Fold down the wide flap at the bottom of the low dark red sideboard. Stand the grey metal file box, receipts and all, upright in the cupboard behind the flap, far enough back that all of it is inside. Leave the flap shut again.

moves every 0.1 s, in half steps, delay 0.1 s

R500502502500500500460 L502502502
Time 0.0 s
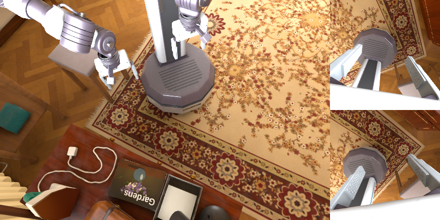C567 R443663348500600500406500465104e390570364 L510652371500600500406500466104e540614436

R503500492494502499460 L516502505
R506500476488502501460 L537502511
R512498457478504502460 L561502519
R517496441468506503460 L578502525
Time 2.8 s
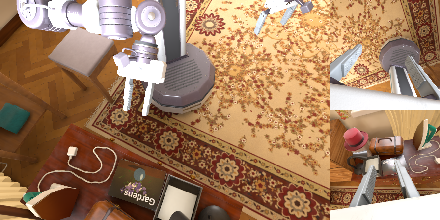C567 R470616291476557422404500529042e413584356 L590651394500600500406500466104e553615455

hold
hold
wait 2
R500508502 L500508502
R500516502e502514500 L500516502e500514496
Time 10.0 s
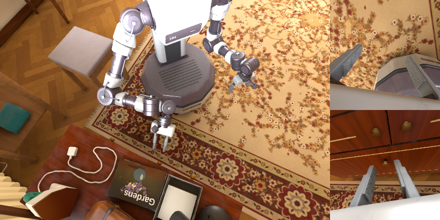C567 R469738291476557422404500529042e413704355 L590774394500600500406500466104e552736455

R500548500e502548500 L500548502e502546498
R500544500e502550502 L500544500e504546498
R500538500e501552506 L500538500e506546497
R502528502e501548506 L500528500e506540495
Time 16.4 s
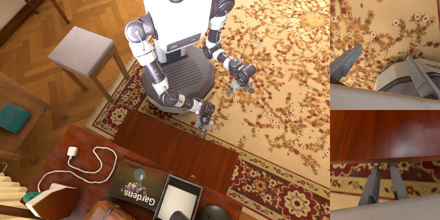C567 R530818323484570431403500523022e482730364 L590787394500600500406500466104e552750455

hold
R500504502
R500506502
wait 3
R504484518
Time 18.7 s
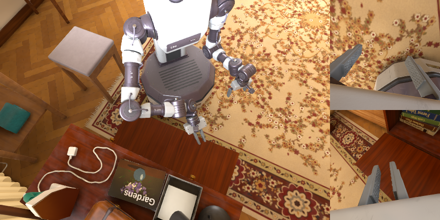C567 R527759302535565433411501454022e442696330 L590787394500600500406500466104e552750455

R477400442500462500500e416408495
R475396442500464500500e420412501
R473396444500466500500e431418508
R469396443500468502500e441424511
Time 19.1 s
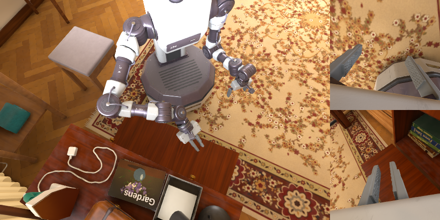C567 R522739291551565443425500434022e425678328 L590787394500600500406500466104e552750455

R466398445500470502500e447426512
R466398447502472502500
R464398449504472502500
R462396451504472502500
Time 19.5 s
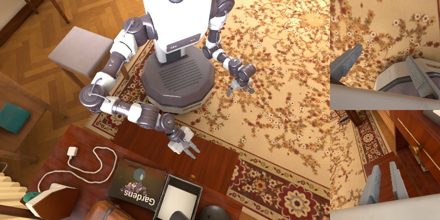C567 R516719280560566454440499420022e415665331 L590787394500600500406500466104e552750455

R462398451502472502500
R462400447502474502500
R461404442500476500500
R459410434497480492500e514452499
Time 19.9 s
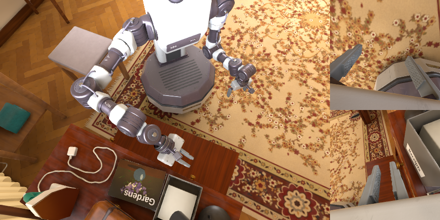C567 R508699270566567467455500411022e412654332 L590787394500600500406500466104e552750455

R458422428493486485500
R464440431493492483500
R472460447493494485500
R485478469
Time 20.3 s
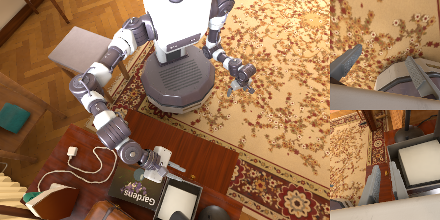C567 R501686258574561471463500407022e415648332 L590787394500600500406500466104e552750455

R495492490496500496500
hold
hold
hold
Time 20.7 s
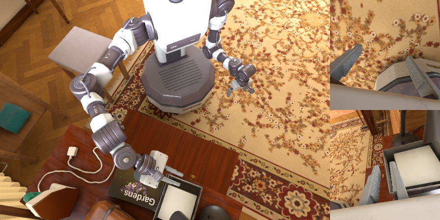C567 R499683254577557471464500407022e415648331 L590787394500600500406500466104e552750455

hold
hold
R502500502
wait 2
R506524504
R512550505
R516568503
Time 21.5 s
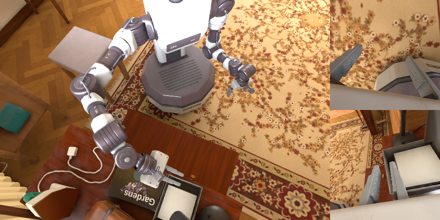C567 R500686254576557470464500407022e415649331 L590787394500600500406500466104e552750455

R516564499500500500500
R516554499
R514544497
R510528497
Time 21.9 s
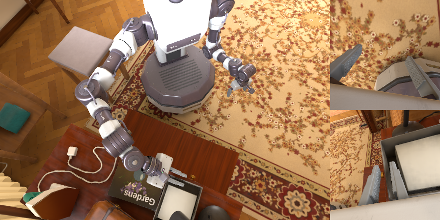C567 R503696254576557471464500407022e416655330 L590787394500600500406500466104e552750455

hold
hold
R500498502500500500478
hold
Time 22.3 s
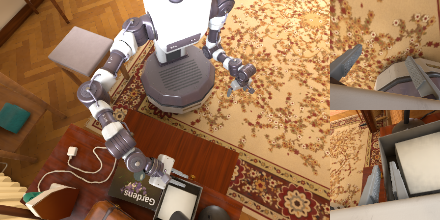C567 R504700253577557471464500407022e417657330 L590787394500600500406500466104e552750455

hold
hold
hold
hold
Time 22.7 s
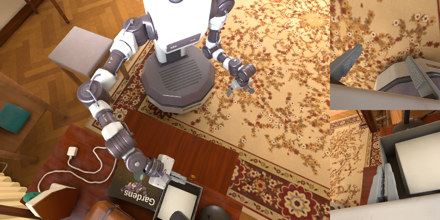C567 R504700253577557471464500407003e417657330 L590787394500600500406500466104e552750455

hold
hold
hold
R502490504
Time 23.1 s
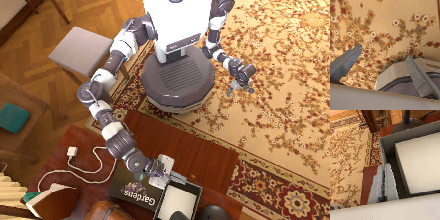C567 R504700253577557471464500407002e417657330 L590787394500600500406500466104e552750455

R501480506
R503472508
R503470506
R502476504
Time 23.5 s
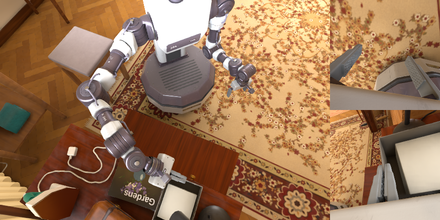C567 R504697254577558472464502407002e417656330 L590787394500600500406500466104e552750455

R500488502
R500494500494500501500
hold
hold
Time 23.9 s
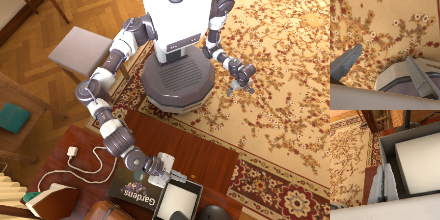C567 R504695254576558471464501407002e417655330 L590787394500600500406500466104e552750455

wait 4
R498496502
hold
hold
hold
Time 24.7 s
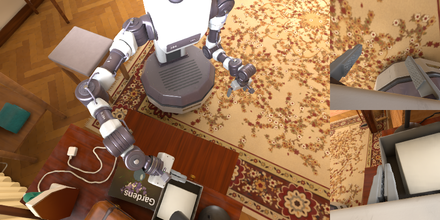C567 R504695254576558471464500407002e417655330 L590787394500600500406500466104e552750455

R512496525
R524496548
R536496573e473500514
R539496580e471500514
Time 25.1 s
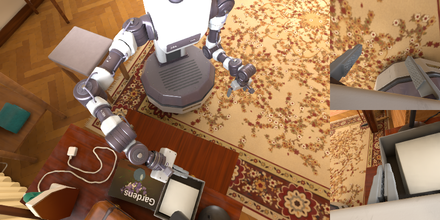C567 R507695260576558470464500407002e415655331 L590787394500600500406500466104e552750455

R541498586496498500500e477500512
R541496586e485500509
R541498586
R541496584
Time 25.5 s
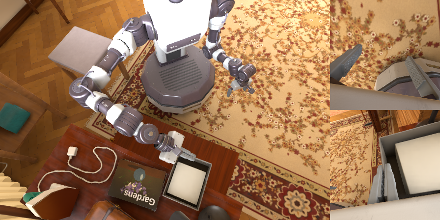C567 R515695276576558470464500407002e410656333 L590787394500600500406500466104e552750455

R541498586
R541498586
R539506582
R534516575496502500500
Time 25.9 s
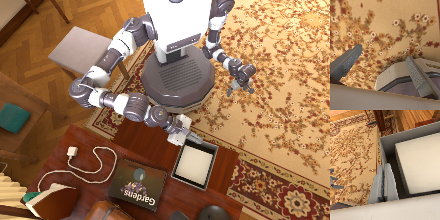C567 R522695292576558470464500407002e409656334 L590787394500600500406500466104e552750455

R525536566498504500500
R515552555498506500500
R506578545498510500500e506534497
R499598536498514500500e504550498
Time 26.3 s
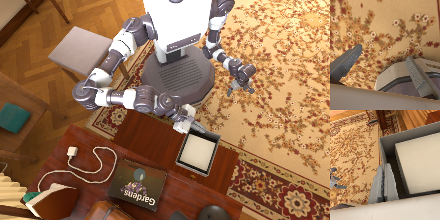C567 R527701303575558468461500408002e411659332 L590787394500600500406500466104e552750455

R491614531498518500500e504564502
R488620529498518500500
R480622522498522502500
R471620512498524502500
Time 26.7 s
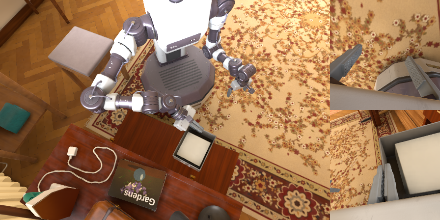C567 R526724310571557459450500414002e412672333 L590787394500600500406500466104e552750455

R458612496498528500500
R445606481498534500500e481574535
R429594460496538502500e479558534
R418584447496540502500
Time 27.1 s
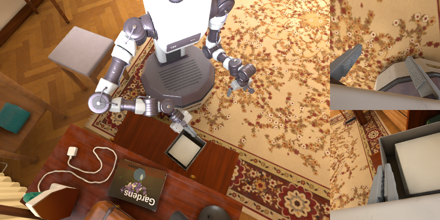C567 R517746308561557446433501425002e409689339 L590787394500600500406500466104e552750455

R407574434496542502500
R404568428498544500500
R404560424498544502500e493520515
R404558426498544502500e499516510
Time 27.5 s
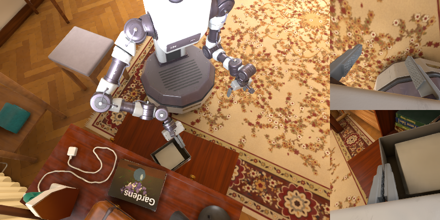C567 R500761296544557431416501447002e405698345 L590787394500600500406500466104e552750455

R400556423496544502500e503516506
R398554425496544502500
R396550423496544502500
R398546425498544502500
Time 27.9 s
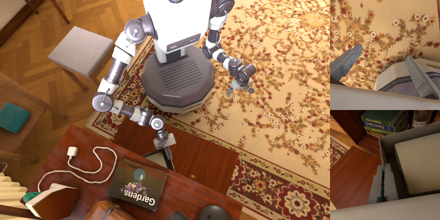C567 R481772282523557421404501473002e405702347 L590787394500600500406500466104e552750455

R396544425498544504500e516514499
R396540427498544504500e520514496
R394538427498544504500e527516494
R396538427500544502500e533522493
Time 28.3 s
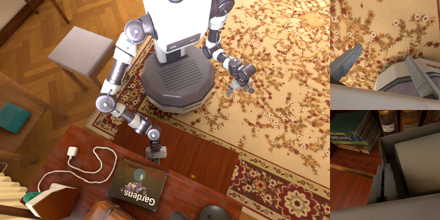C567 R461782267499557418400501502002e408706348 L590787394500600500406500466104e552750455

R394538427500544504500
R401536433500542504500
R418532447500534504500
R439526461500526502500
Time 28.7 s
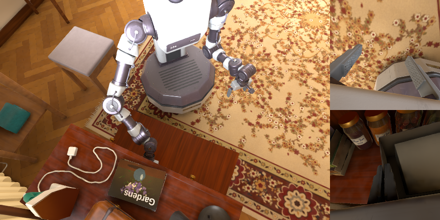C567 R441790254476557421405502530002e415712348 L590787394500600500406500466104e552750455

R466524477
R485522489500508504500
R498512498
hold
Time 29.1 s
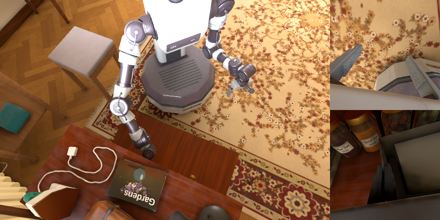C567 R435795250469557424408500538002e423716347 L590787394500600500406500466104e552750455

R500500500
hold
hold
R500498500
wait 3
R500500500500500500516
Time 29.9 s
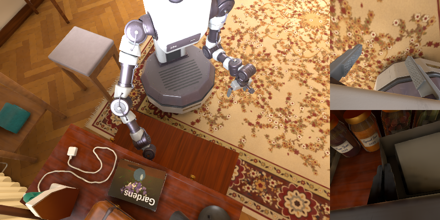C567 R435795250468557424408500539002e424716347 L590787394500600500406500466104e552750455

hold
hold
hold
hold
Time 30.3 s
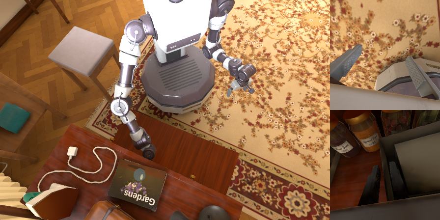C567 R435795250468557424408500539022e424716347 L590787394500600500406500466104e552750455

hold
R503496508
R512488525
R520476546
R529466563502500500500
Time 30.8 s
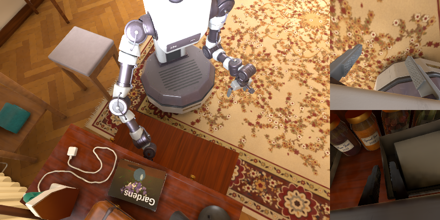C567 R436794253468557424408500539022e422716348 L590787394500600500406500466104e552750455

R540462574502502498500
R552472579506502497500
R563484582508502497500
R575494585512502495500e501514512
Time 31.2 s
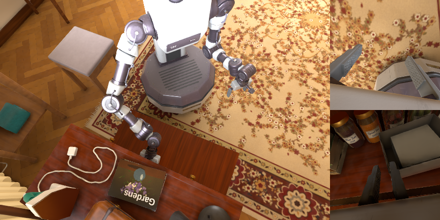C567 R444788267469560426408500539022e413714351 L590787394500600500406500466104e552750455

R583500587515504493500e513526515
R585502585515504493500
R587504588515504493500
R587506588512502495500
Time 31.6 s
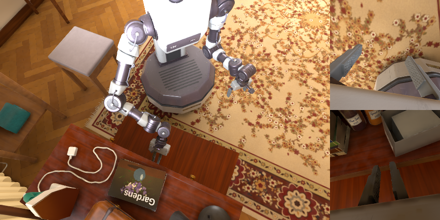C567 R460787284470568433409500541022e414718354 L590787394500600500406500466104e552750455

R585506583510502495500
R587510582508502497500
R590512580
R590514580
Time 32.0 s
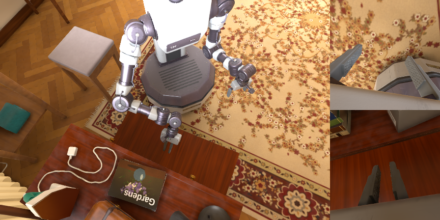C567 R476788300471573438409500542022e422725357 L590787394500600500406500466104e552750455

R590514576
R590516574498500500500
R590518574498500502500
R590522574498498502500
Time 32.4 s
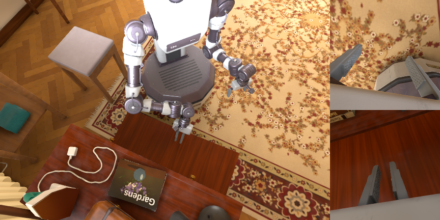C567 R494791315471572437409500542022e436728355 L590787394500600500406500466104e552750455

R590528572498498502500
R589538566
R587550562
R583560557500500500500
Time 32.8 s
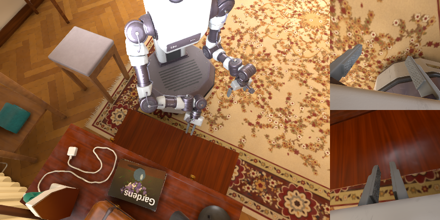C567 R511797328471571436409500542022e455732358 L590787394500600500406500466104e552750455

R574560548
R559550537
R540536525
R519520514
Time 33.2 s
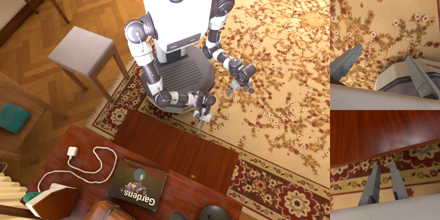C567 R524807337470571436409499542022e472735367 L590787394500600500406500466104e552750455

hold
hold
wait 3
R500504498
hold
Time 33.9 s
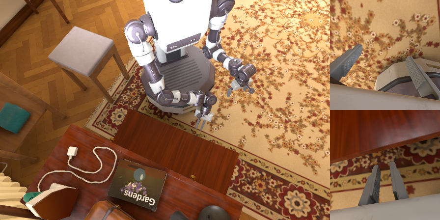C567 R526808338471571436409500542022e475736369 L590787394500600500406500466104e552750455

hold
hold
R497518484500496500500
R493536467500494498500
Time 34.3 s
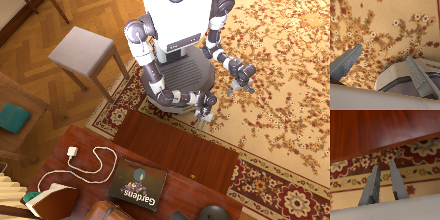C567 R526809337471571436409500541022e475736369 L590787394500600500406500466104e552750455

R490550453502492498500
R492550453502490498500
R494538457502490498500
R495520467
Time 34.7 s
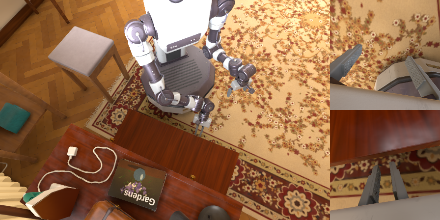C567 R524818329475572435407500536022e475736369 L590787394500600500406500466104e552750455

R498492480500496500500
R499466490
R497436492496496502500
R491414487494498501500
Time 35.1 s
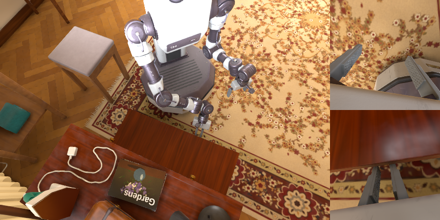C567 R524816326476572435406500534022e474735366 L590787394500600500406500466104e552750455

R486390477490496503500
R483384468488496503500
R475384458486496505500
R472388449486496505500
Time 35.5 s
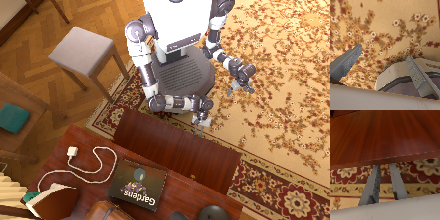C567 R523798324478569431405501531022e466731358 L590787394500600500406500466104e552750455

R469392441487496507500e458464454
R465396437487496507500e455464458
R460400428486496505500e453462460
R458408424486496505500e451458458
